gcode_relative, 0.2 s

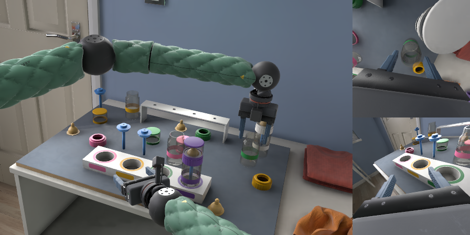R 573 -1 74, 26 94 -22, 96 -27 0, 86. L 957 -133 119, 0 0 -100, 41 -91 0, 66. Base. Camera 63 -633 675, 65 61 -45, 71 -70 6

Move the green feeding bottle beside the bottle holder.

T2 G91 G1 X0.6 Y-0.3 Z0.1 A0.0 B0.0 C0.0 S41.8
